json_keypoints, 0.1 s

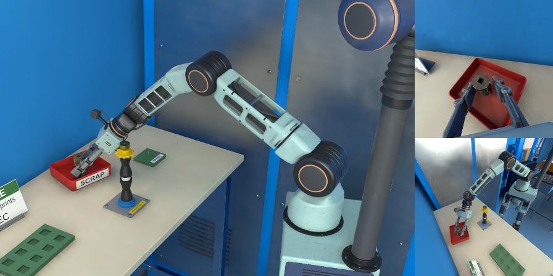R 747 -263 891, 67 9 -74, 14 -99 1, 48. Base. Camera 133 1187 1865, 13 -86 -49, -99 -17 4
{"arm": {"points": [666.6, -273.7, 979.0, 742.2, -229.1, 890.4, 751.9, -295.9, 890.9]}, "base": [0.0, 0.0, 0.000]}

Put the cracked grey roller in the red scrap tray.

{"arm": {"points": [654.1, -275.0, 992.0, 729.6, -230.4, 903.5, 739.4, -297.1, 903.8]}, "base": [0.0, -0.1, 0.000]}
